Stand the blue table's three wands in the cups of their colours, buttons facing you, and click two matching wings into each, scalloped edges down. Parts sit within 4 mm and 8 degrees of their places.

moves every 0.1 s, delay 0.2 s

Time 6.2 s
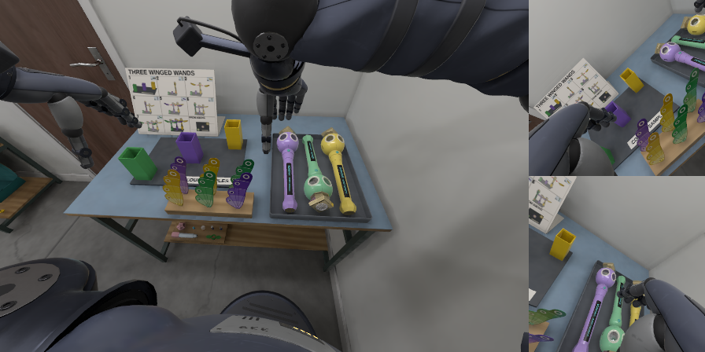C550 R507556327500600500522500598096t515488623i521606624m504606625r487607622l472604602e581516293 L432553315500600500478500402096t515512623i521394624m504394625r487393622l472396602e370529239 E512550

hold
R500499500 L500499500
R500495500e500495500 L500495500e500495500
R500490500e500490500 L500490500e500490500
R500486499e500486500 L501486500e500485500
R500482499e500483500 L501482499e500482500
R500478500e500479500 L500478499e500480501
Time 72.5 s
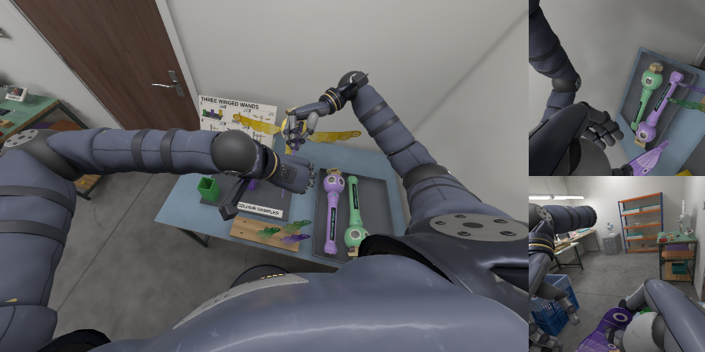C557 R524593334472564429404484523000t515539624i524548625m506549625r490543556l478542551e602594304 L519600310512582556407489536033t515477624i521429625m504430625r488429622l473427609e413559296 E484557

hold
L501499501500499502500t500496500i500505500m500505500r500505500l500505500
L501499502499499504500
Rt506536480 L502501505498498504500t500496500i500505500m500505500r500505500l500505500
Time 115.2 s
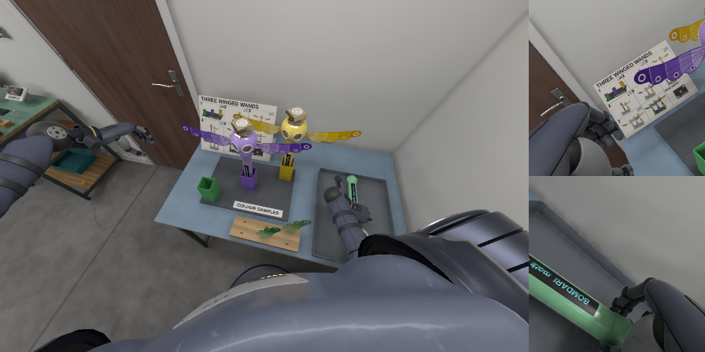C557 R604691315522597488595476480036t515519624i524568625m507571625r490540561l479540555e574631248 L398619356524596513468520407033t515477624i521429625m504430625r488429621l472426609e373574249 E484557

R501499501r500501497l500501498
hold
R500499500
hold
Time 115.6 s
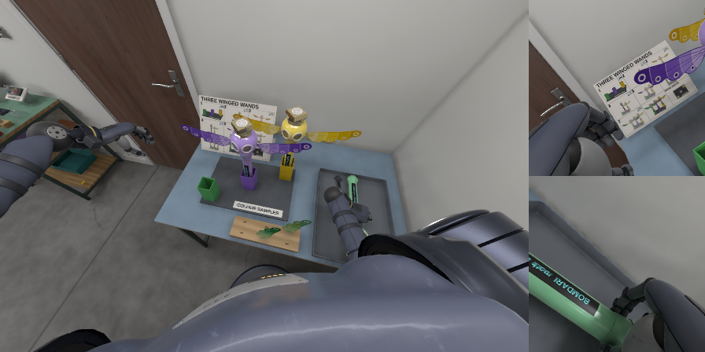C557 R604691316522597488595476480036t515519624i523568625m507571625r490540558l479540552e574631248 L398618356524596513468520407033t515477624i521429625m504430625r488429621l472426609e373574249 E484557

Rr500501499l500501499
R500497500
R500494500e505499499
R500488500r499502499
R500480499
R498475500500497500500
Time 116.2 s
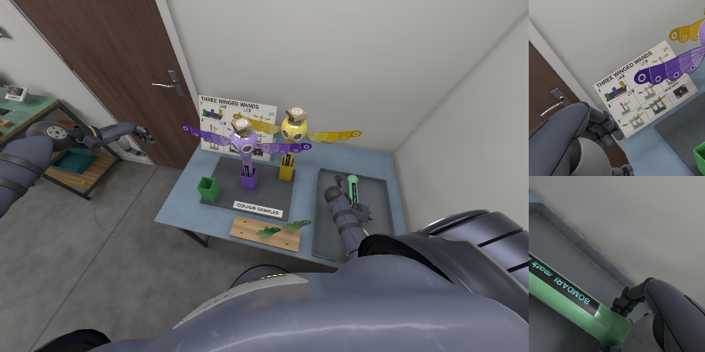C557 R604690316522597488595476480036t515519624i523568625m507571625r490542556l478541551e575631248 L398619356524596513468520407033t515477624i521429625m504430625r488429621l472426609e373574249 E484557

R495474500500493501500
R490475500500487501500
R484478500500480500500
R476479499500475499500e519491479
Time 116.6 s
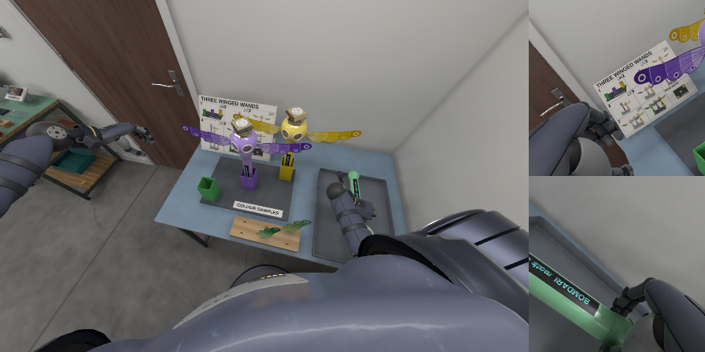C557 R603680316522597490596477484036t515519624i523568625m507571625r490543556l478542551e577630245 L398618356524596512468520407033t515477624i521429625m504430625r488429621l472426609e373574249 E484557

R470477498499473498500
R465476498499472496500
R461476498498472495500
R460476498498474494500
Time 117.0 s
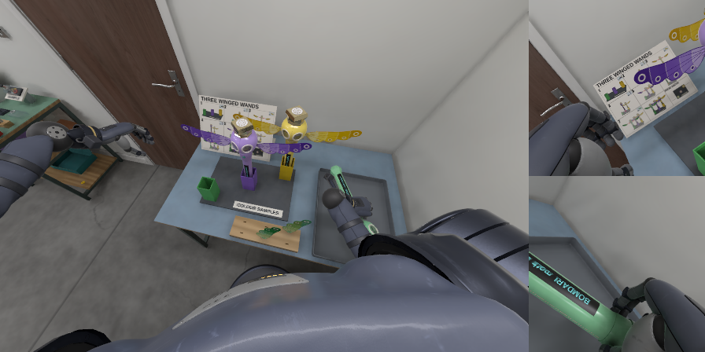C557 R594670316525597497595476519036t515519624i523568625m507571625r490543556l478542551e584626236 L398618356524596512468520407033t515477624i521429625m504430625r488429621l472426609e373574249 E484557

R461476500499475495500
R461477503499477495500e499500498
R460477506499477494500e493503503
R456476508499477493500e495505512
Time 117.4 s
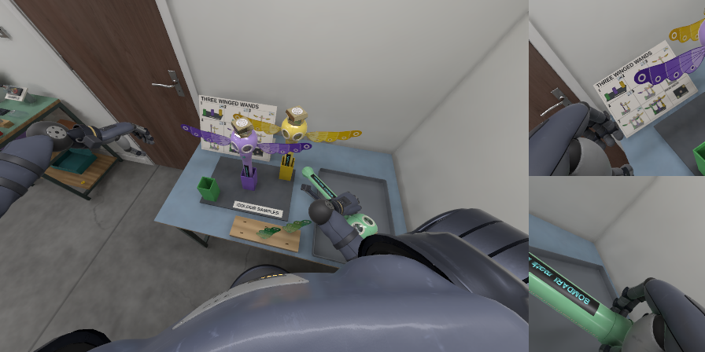C557 R577660316533594507578469555036t515519624i523568625m507571625r490543556l478542551e589624233 L398618356524596513468520407033t515477624i521429625m504430625r488429621l472426609e373574249 E484557

R452475511499475491500
R450473514500474490500
R448472515500474489500
R446471514501474488500
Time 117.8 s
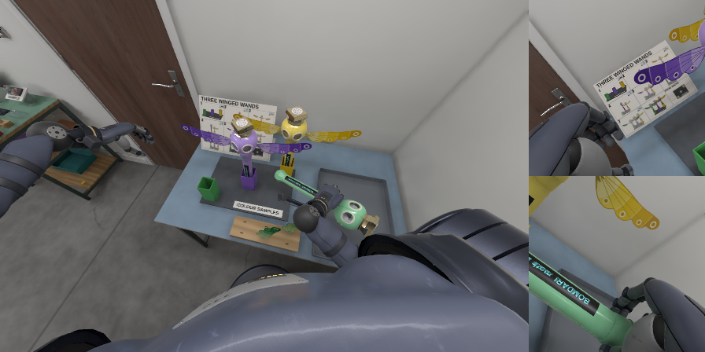C557 R558649320539590518549463579036t515519624i523568625m507571625r490543556l478542551e587626238 L398618356524596513468520407033t515477624i521429625m504430625r488429621l472426609e373574250 E484557

R445470513502474487500e483507533
R446469511503475486500e481506534
R447468509504476486500e478505532
R448469507504476486500e477503529
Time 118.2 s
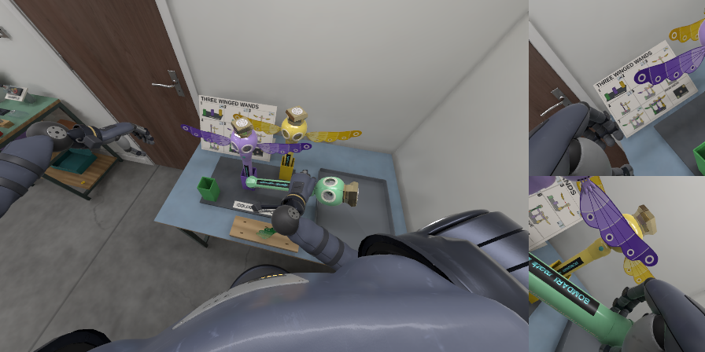C557 R538638326544583533514457589036t515519624i523568625m507571625r490543556l478542551e580629251 L398618356524596513468520407033t515477624i521429625m504430625r488429621l472426609e373574249 E484557

R449470505506477485500e478501528
R450471503507478485500e479499527
R450472502508478485500e480498527
R450474502509478485500t502538487m499480493e482496530
